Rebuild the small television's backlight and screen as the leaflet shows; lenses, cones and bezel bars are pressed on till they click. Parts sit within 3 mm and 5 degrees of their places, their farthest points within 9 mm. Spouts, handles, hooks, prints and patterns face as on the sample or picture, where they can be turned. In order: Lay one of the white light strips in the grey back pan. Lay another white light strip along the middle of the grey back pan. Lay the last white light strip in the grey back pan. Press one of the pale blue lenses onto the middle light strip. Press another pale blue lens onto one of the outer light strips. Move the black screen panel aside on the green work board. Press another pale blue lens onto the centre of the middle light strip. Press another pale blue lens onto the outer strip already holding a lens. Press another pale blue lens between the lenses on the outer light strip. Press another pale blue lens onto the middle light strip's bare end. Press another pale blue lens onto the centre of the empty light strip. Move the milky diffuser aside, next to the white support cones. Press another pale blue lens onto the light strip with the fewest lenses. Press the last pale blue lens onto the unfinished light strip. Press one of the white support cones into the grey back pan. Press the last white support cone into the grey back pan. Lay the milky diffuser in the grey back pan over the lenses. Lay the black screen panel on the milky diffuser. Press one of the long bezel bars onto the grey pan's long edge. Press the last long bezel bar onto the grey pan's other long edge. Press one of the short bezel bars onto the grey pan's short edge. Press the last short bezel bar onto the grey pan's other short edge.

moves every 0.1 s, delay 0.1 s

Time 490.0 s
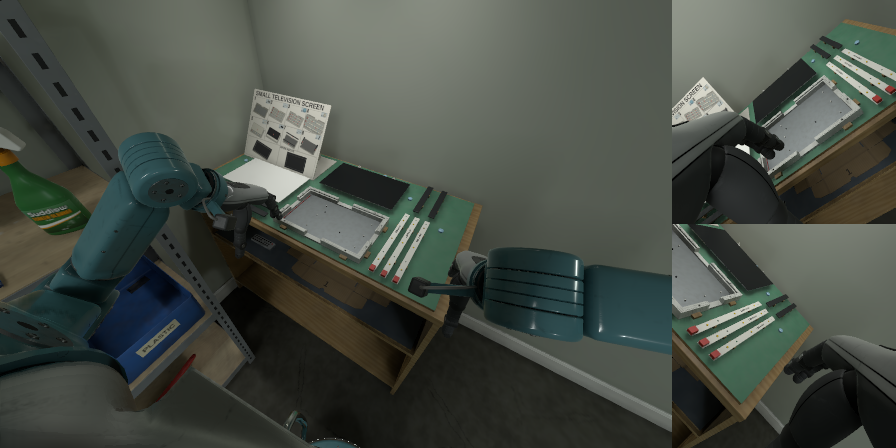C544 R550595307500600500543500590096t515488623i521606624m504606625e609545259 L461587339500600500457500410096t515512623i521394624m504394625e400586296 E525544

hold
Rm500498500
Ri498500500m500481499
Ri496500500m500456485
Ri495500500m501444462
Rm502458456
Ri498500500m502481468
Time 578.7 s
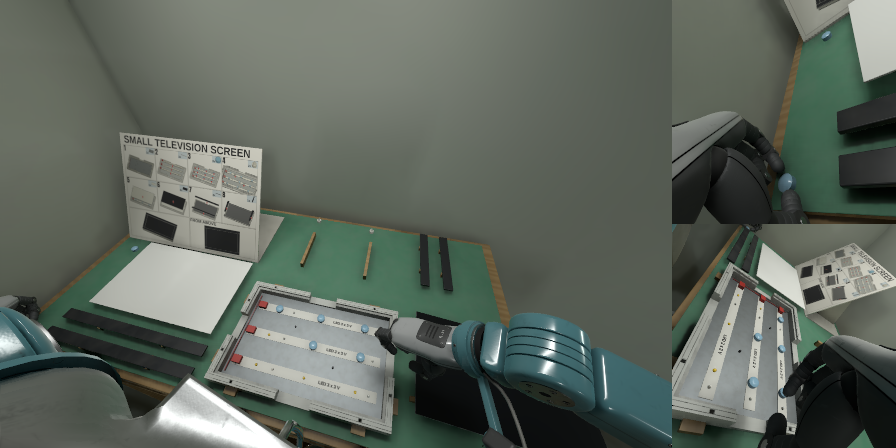C544 R529614289496600503422495562012t518528606i518566608m506544574e612577237 L330636311498600505537505407012t517472606i517434607m507456574e398598250 E525544

L500502500t500500501
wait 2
L500501500t500495500i500505500
hold
L500500501
Li501505500
L500494500i501505500
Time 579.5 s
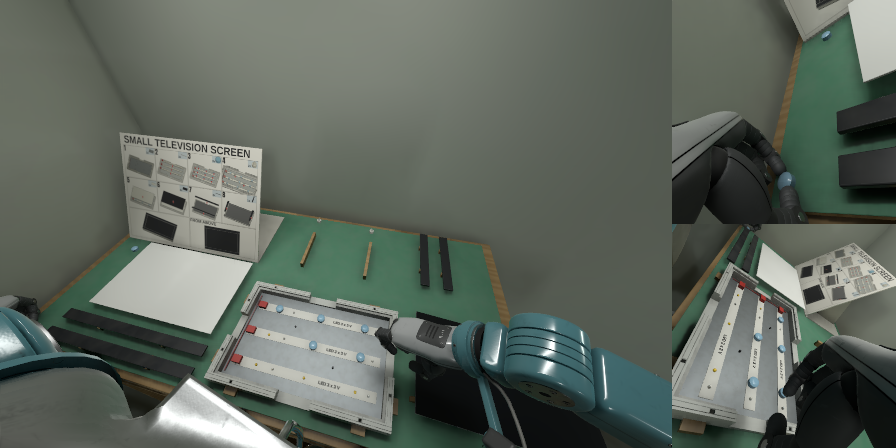C544 R529614289496600503422495562012t518528606i518566608m506544574e612577237 L330636311498600505537505407005t517468606i518439608m507456574e398598250 E525544

L501487500t500503500i500501500
L508479504500502500500t501500499i500501499m500500499
L517475510500506500500t501497498i500502498m500500497
L532477518500511500500t501495498i501504497e505503502
L544482525500515500500t500497499m500500497
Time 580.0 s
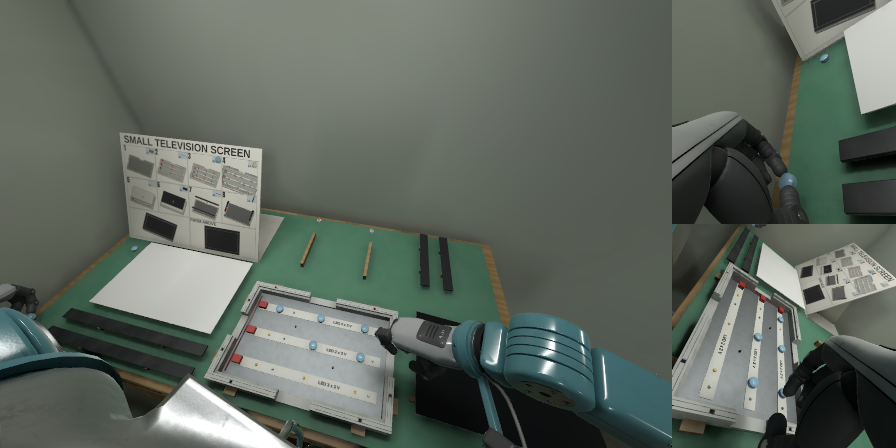C544 R529614289496600503422495562012t518528606i518566608m506544574e612578237 L340625317498600505526505404004t518468606i518440607m507456571e399599250 E525544

L552489527500518500500t500496499i501506498m500500497
L555494525500519500500m500500497
L556497524500519499500t500495498m500500497
L557500523500518499500i501506497m500500497
L557501523500518499500
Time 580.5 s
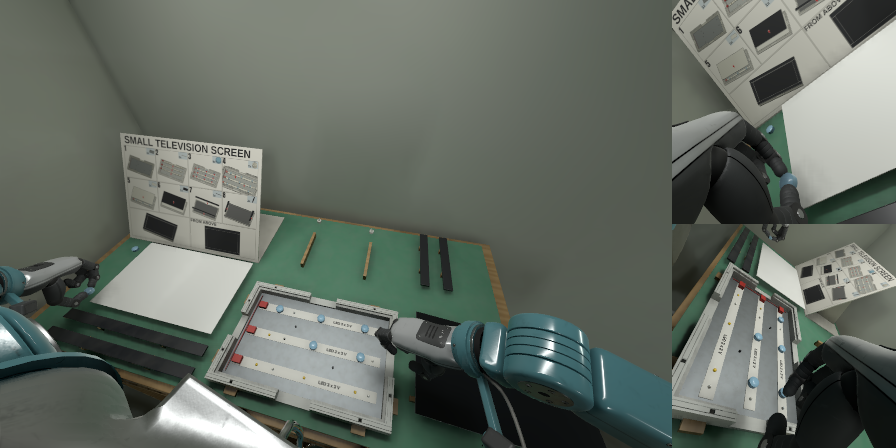C544 R529614289496600503422495562012t518528606i518566608m506544574e612577237 L366623328499600505496505400004t518467606i518441608m507456567e404602251 E525544

L557501522500518499500m500500497
L556500522500518499500e509507512
L556500522500518499500
L557500521500519499500m500499498
L557500515500519499500
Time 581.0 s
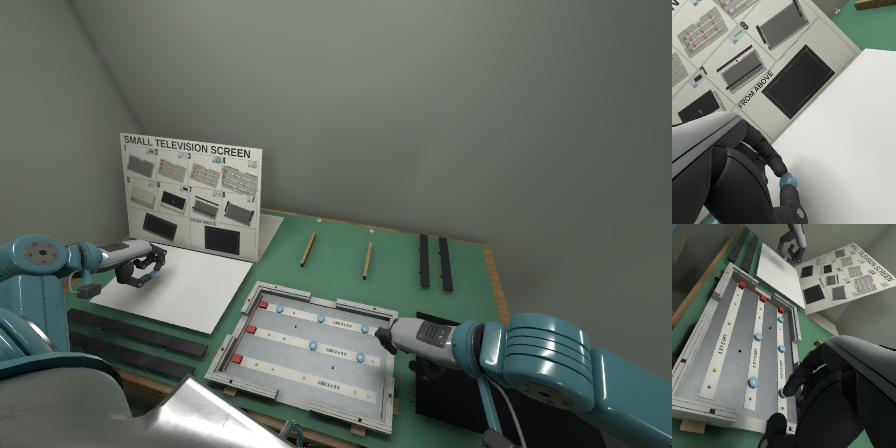C544 R529614289496600503422495562012t518528606i518566608m506544574e612577237 L396623340501600505464505407004t518467606i518441608m507456564e408605257 E525544

L556500500500519499500
L556500484501519499500
L555500474501518499500e515507483
L553500471500518499500e515506483
L553501471499518500500e512504484
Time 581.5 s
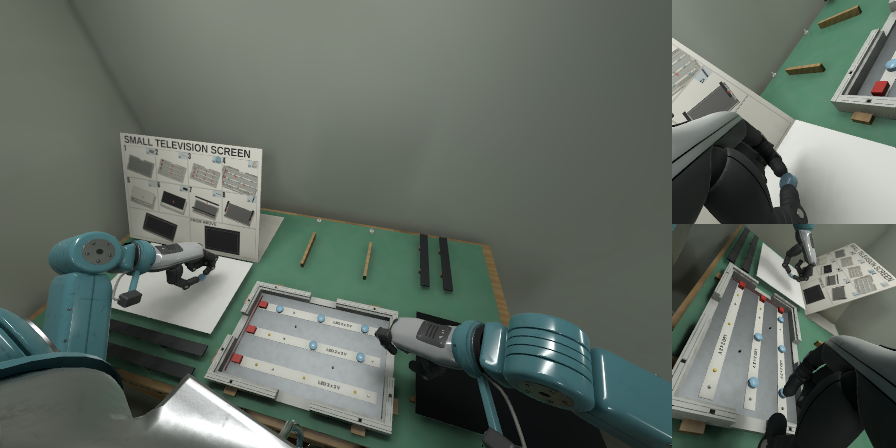C544 R529614289496600503422495562012t518528606i518566608m506544574e612577237 L429623331503600504432505426004t518467606i518441608m507455563e414608252 E525544

L553501471499518500500e511503485
L552501471500518499500e505500485
L551503470500518499500e495495485
L548508468499518499500
L543513468499517499500e497495483
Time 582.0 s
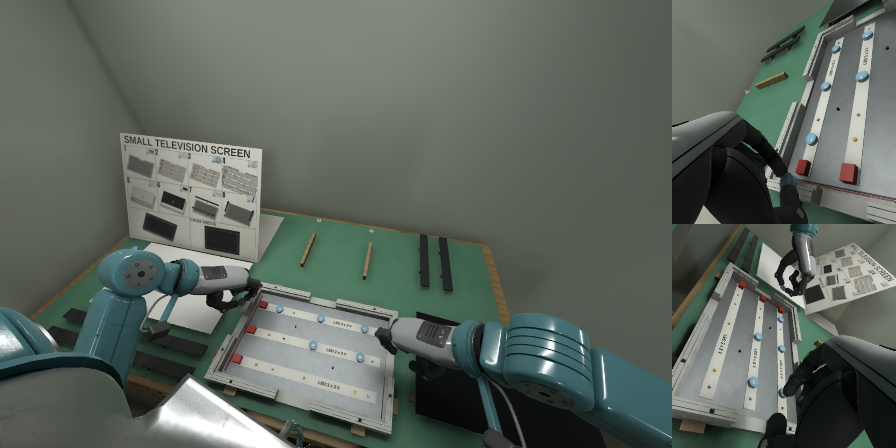C544 R529614289496600503422495562012t518528606i518566608m506544574e612577237 L453624317504600503414505450004t518467606i518441608m507455563e415608244 E525544

L533513474500513499500e492493486
L522509481500509500500
L510505490500505500500
hold
hold
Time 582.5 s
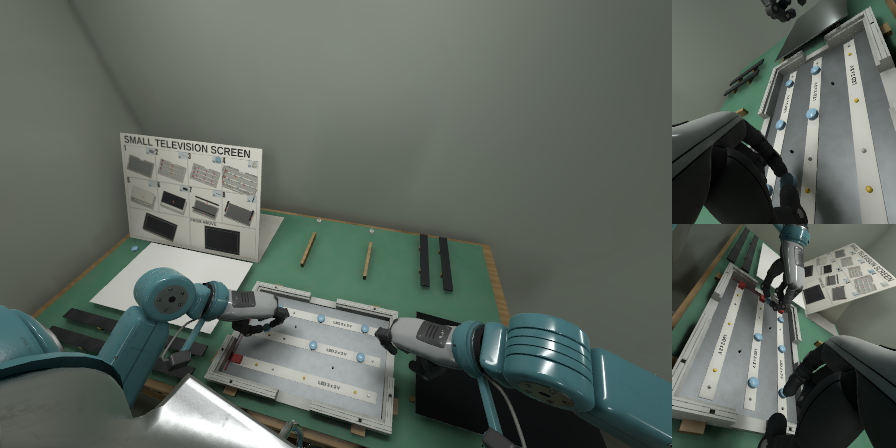C544 R529614289496600503422495562012t518528606i518566608m506544574e612577237 L464628308504600503407505463004t518467606i518441608m507455563e414606239 E525544

L500500500
hold
Le491496502
Le476488506
Le465482510
Le463478513
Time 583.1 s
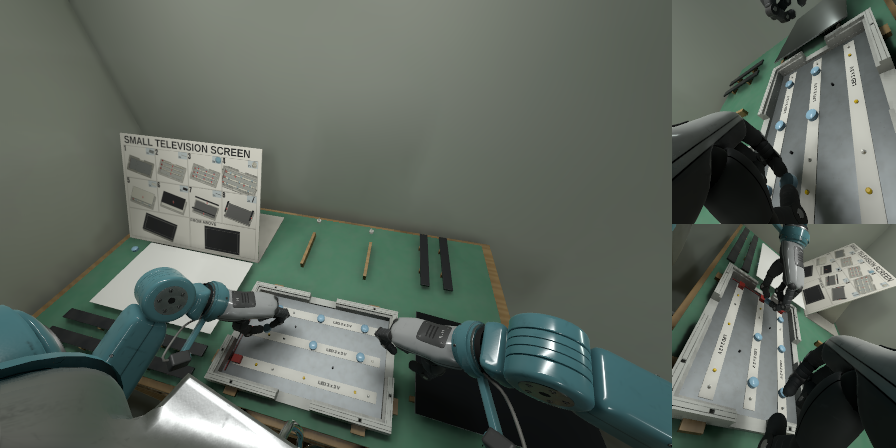C544 R529614289496600503422495562012t518528606i518566608m506544574e612577237 L464628308504600502407505463004t518467606i518441608m507455563e405602242 E525544

Le465477515
Le467475516
Le469473518
Le472472520
Le478476517
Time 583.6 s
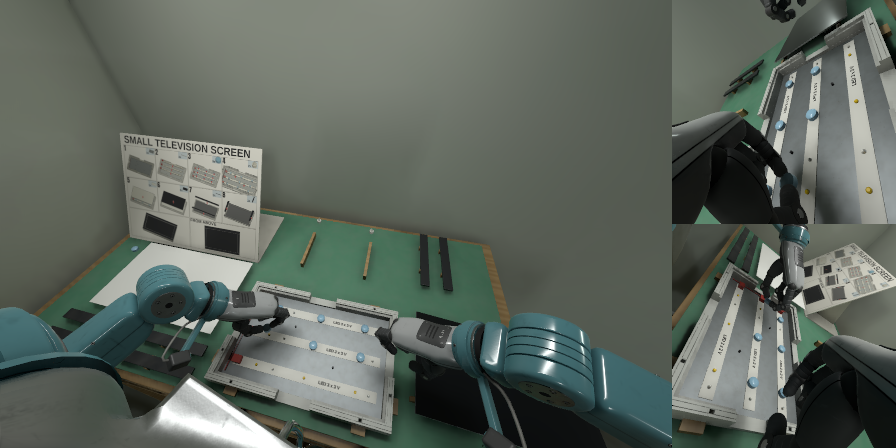C544 R529614289496600503422495562012t518528606i518566608m506544574e612577237 L464628308504600502407505463004t518467606i518441608m507455563e388588251 E525544

hold
hold
hold
L500510499499500499500t500494497i502508496
L500518498t500492496i502510495
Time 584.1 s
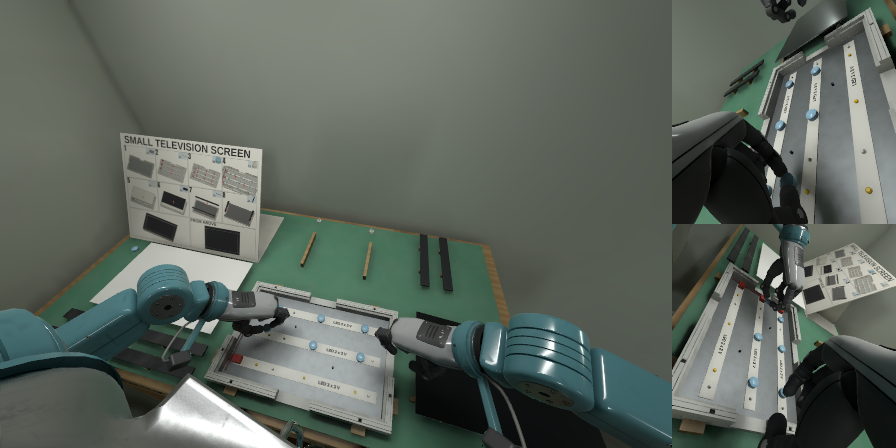C544 R529614289496600503422495562012t518528606i518566608m506544574e612577237 L464630308505600502407505463004t518467606i518441608m507455563e385585253 E525544

L499517498t500491495
L500512499t500490495i501511494
L500510500i502511494
L500510500
L500510500
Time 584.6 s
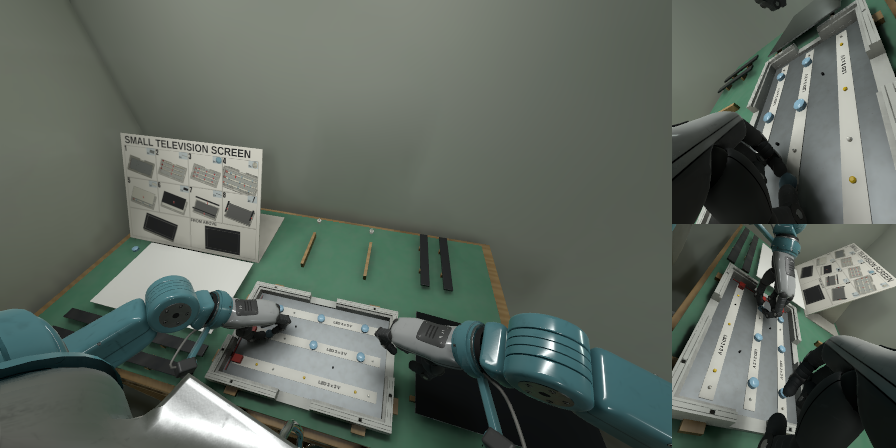C544 R529614289496600503422495562012t518528606i518566608m506544574e612578238 L464635308506600502407506463004t517467606i518440608m507455563e386586251 E525544

hold
L500504500
L500500500
L500500500
L500500500
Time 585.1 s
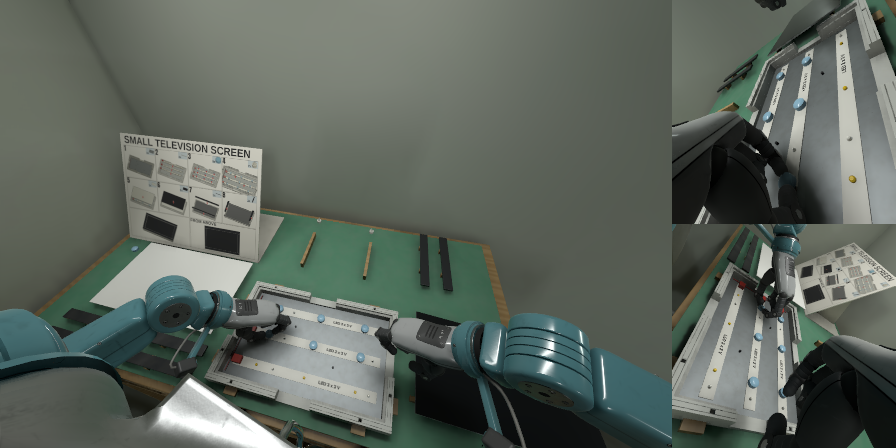C544 R529614289496600503422495562012t518528606i518566608m506544574e612577237 L464635308505600502407505463004t516467606i519440608m507455563e386586251 E525544

Lt502490495
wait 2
L500500500t501495498i501506497
L500499500t499500500i500501500
Lt500501500i500499500
L500497500t500502500i500498500
L499488501t500503501i500497500
L495478505500499500500t500504500i500496500m500500501
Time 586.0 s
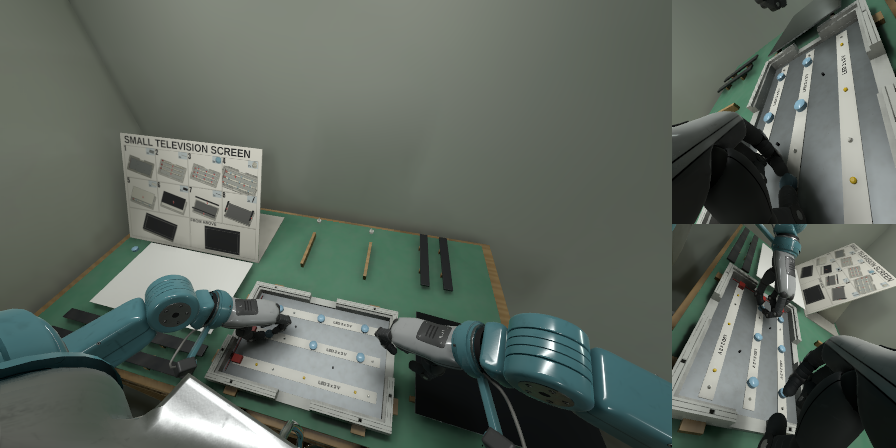C544 R529614289496600503422495562012t518528606i518566608m506544574e612577237 L464634308505600501407505463006t516468606i519439608m507455563e386586252 E525544

L483476517500491500500i499495500m500501505
L470478530500482500500i499497499m500500506
L462485537500477500500t501501500m500500506
L459491540500476500500m500500506
L457496541500476500500m500501505
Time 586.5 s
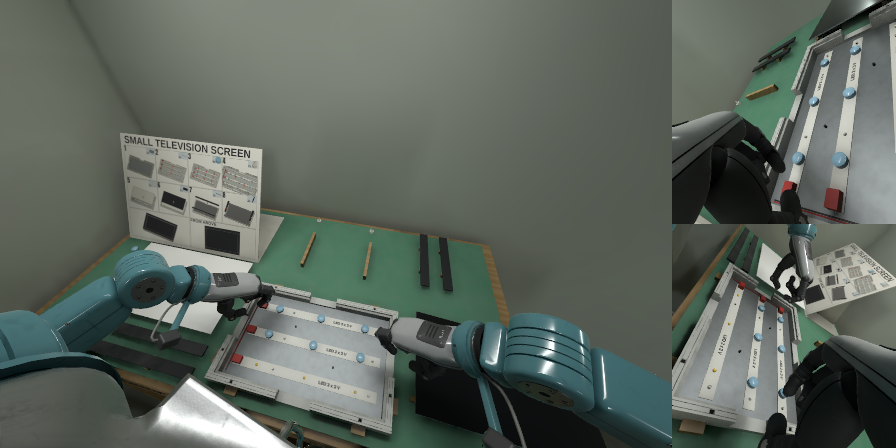C544 R529614289496600503422495562012t518528606i518566608m506544574e612577237 L451623321505600503420505440012t517472606i518434608m507456569e384583251 E525544

L456498540500476501500
L456499540500476501500
L455500540501476501500
L455500539501476501500
L454500537500475501500
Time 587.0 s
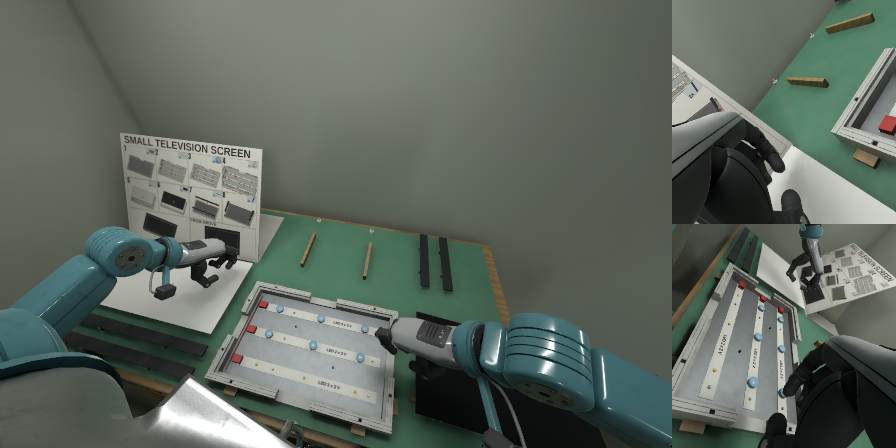C544 R529614289496600503422495562012t518528606i518566608m506544574e612577237 L427622342503600504453505412011t517472606i518434608m507457574e385585255 E525544

L452500534500475501500m500500501
L449501530501476501500
L446501524501476501500
L444500519501476501500
L443500516500476501500
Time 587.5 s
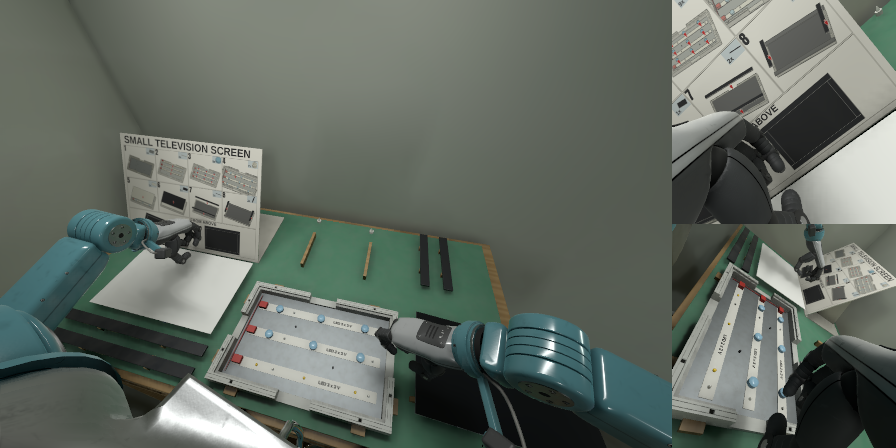C544 R529614289496600503422495562012t518528606i518566608m506544574e612577237 L400623358501600505496505400011t517472606i518434608m507457574e387587261 E525544

L442500515500476501500
L442502514500475501500
L443504513500475501500
L444508512500476501500
L448511510500479502500
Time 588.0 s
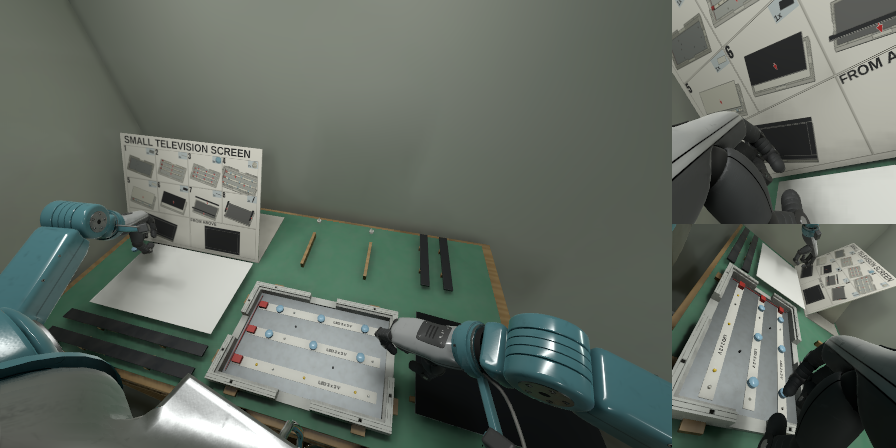C544 R529614289496600503422495562012t518528606i518566608m506544574e612577237 L370624365499600504540504408011t517472606i518434608m507457574e387586270 E525544

L459511507500484502500
L473509504500488501500
L486505502
hold
L500500501500500501500
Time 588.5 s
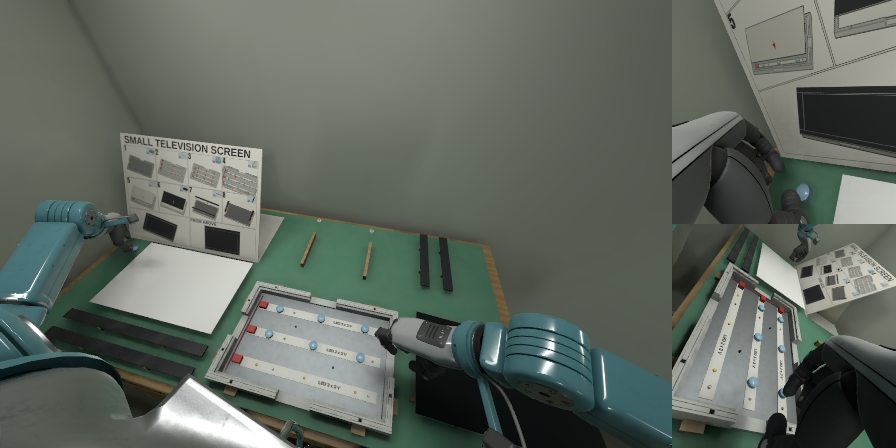C544 R529614289496600503422495562012t518528606i518566608m506544574e612577237 L354628367498600504559504420011t517472606i518434608m507457574e388585276 E525544

hold
L500500500
L500503500500498501500
L499509500501494501500
L499514500501492500500
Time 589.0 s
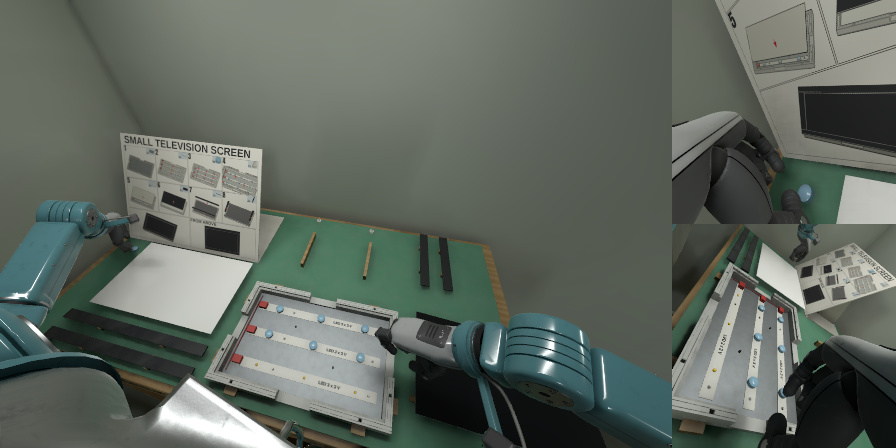C544 R529614289496600503422495562012t518528606i518566608m506544574e612577237 L354629368496600504561505421011t517472606i518434608m507457574e389586276 E525544

L499517500500494500500
L500516500
L500513500
L500508500
L500503500
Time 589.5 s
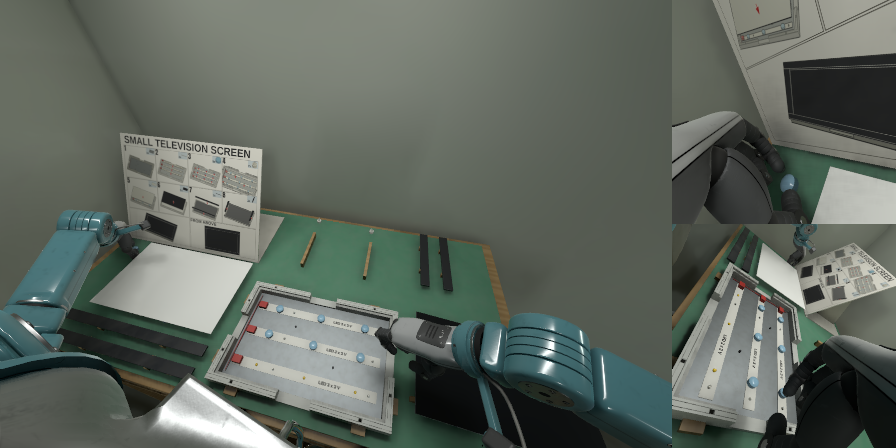C544 R529614289496600503422495562012t518528606i518566608m506544574e612577237 L353636368496600504566506426011t517472606i518434608m507457574e391589277 E525544

hold
hold
L500501500t500495500i500505500
L500500500500500501500
hold
L500499500t501498500i501505500
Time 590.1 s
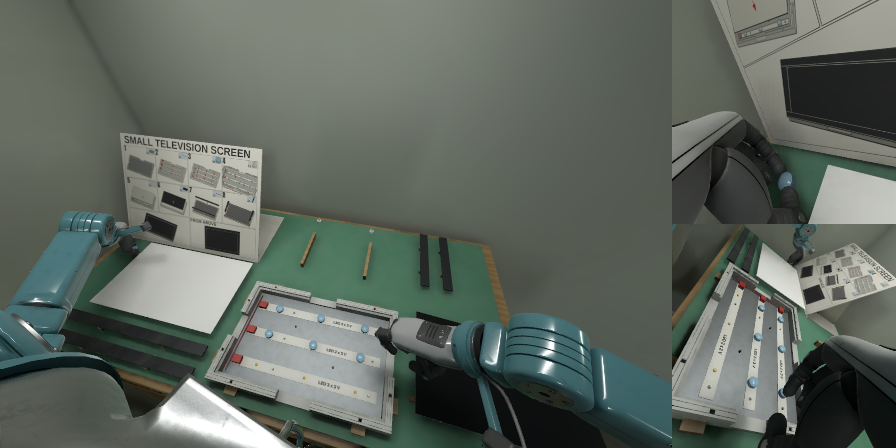C544 R529614289496600503422495562012t518528606i518566608m506544574e612577237 L353636368495600504566506425005t517468606i518438608m507457574e391589277 E525544

L500493500t500503500i500501500
L501486500t500501499i500502498m500500499
L507477498500504500500t500497498i500503497m500500497
L515472493500509500500i501504497
L531475487500518500500i501504499m500500497
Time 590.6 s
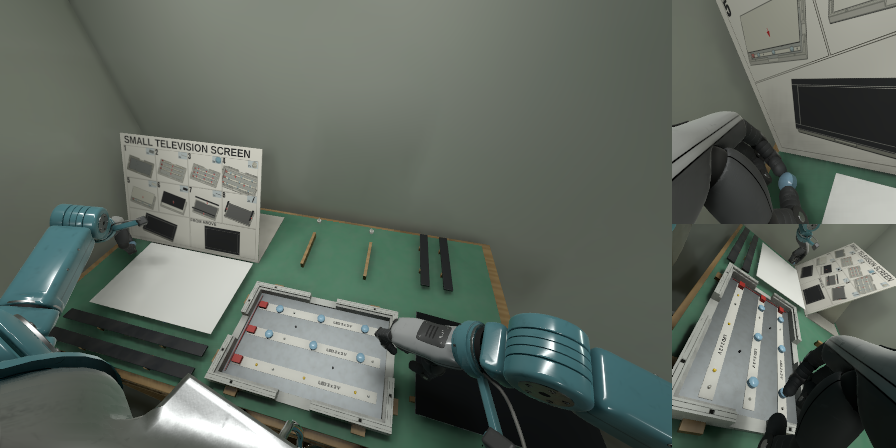C544 R529614289496600503422495562012t518528606i518566608m506544574e612577237 L357627366495600505562507422004t517468605i518440606m507457572e389587274 E525544

L545483482500525500500t501496499i501505499m500500497
L554491479499529500500m500500497
L558497478499530499500i501506498m500500497
L559501478499530499500t500495498m500500497
L559501478499530499500e496495477
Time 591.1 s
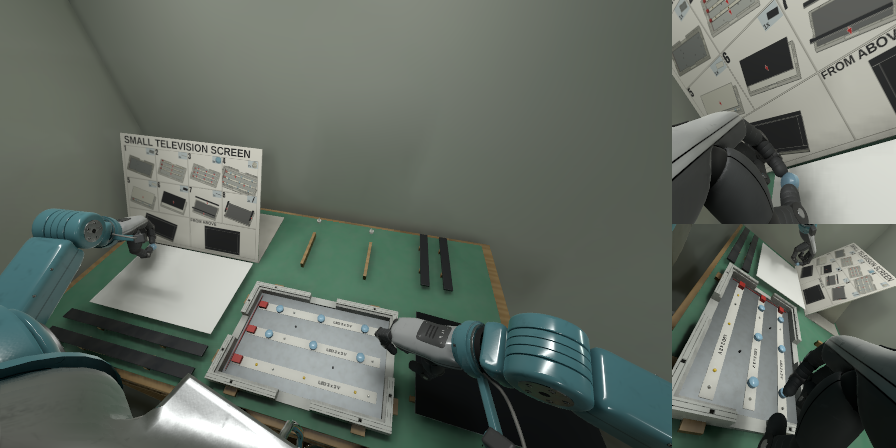C544 R529614289496600503422495562012t518528606i518566608m506544574e612577237 L384623356497600506516506402003t518468607i519441607m507457568e388589258 E525544

L559501478499531499500m500500497
L559501478499531499500
L559501479500530499500
L559501479499530499500m500499498
L559501478499531499500
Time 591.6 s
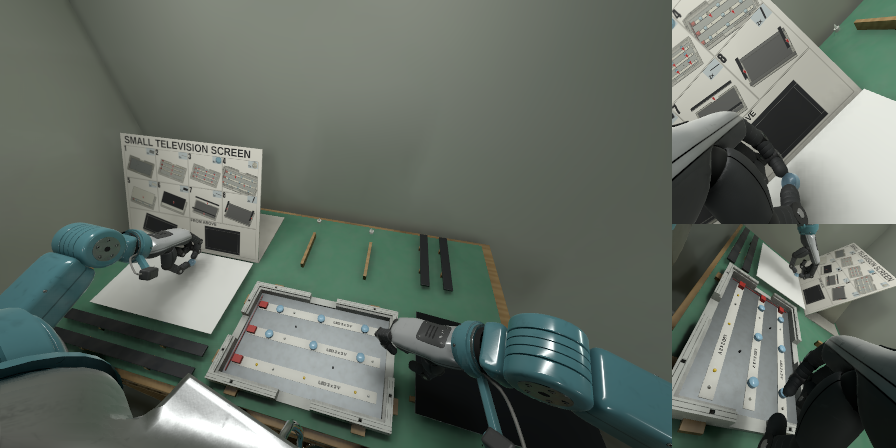C544 R529614289496600503422495562012t518528606i518566608m506544574e612578237 L415623345500600505463505407003t518467607i519441608m507456564e385585252 E525544

L559501478499531499500
L559501479500530499500
L559501479500530499500
L559500477499531499500
L557500475499531500500
